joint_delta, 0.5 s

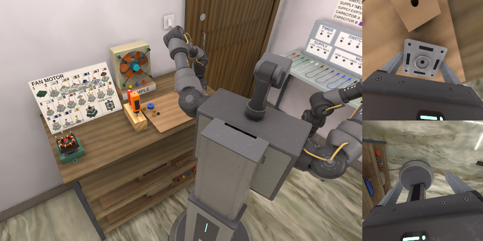R joints 127 15 -134 144 -43 0 -156, 342 -180 914, 0 0 -100, 0 -100 0, 110. L joints -55 134 18 98 -42 17 -16, 494 490 856, 1 0 -100, 49 -87 1, 91. Torso joints 677. Base. Camera -587 -133 1762, 61 42 -67, 58 -81 2

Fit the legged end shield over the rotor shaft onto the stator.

R500500500501500499501500 L538485487527483498503488 B500500500
